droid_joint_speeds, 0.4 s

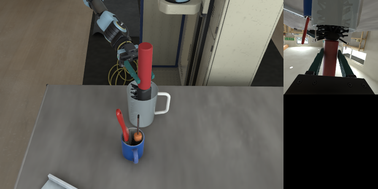R joints 92 91 79 119 134 0 129, 731 -297 229, 88 45 -16, -46 89 0, 44. Torso joints 729. Camera 1442 -335 866, -70 3 -71, 2 100 3

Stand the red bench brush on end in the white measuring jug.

[0.00, 0.00, 0.00, 0.00, -0.01, 0.00, -0.01, 0.03, 0.000]
